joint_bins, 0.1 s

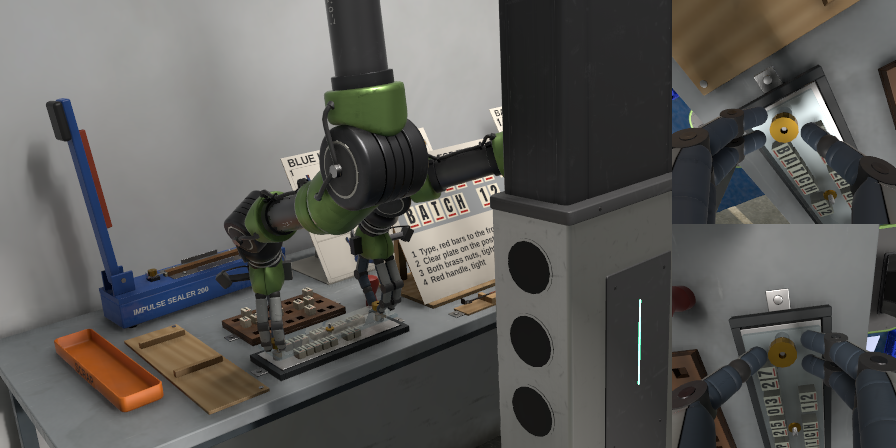R joints -36 -6 80 -32 -46 -126, 403 -41 49, -2 -1 -100, -100 3 2, 29, tips 0 -23 145, 12 23 147, -12 22 146. L joints 0 -13 87 31 -45 129, 403 183 49, -2 1 -100, 82 -57 -2, 29, tips 0 23 145, 12 -22 146, -12 -22 147. Torso joints 841. Base. Camera -720 778 605, 80 -53 -28, -57 -82 -9

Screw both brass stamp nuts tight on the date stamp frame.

128 128 128 129 129 124 58 128 128 128 128 128 128 128 128 128 128 127 128 126 130 133 59 128 128 128 128 128 128 128 128 128 128 128 128 128
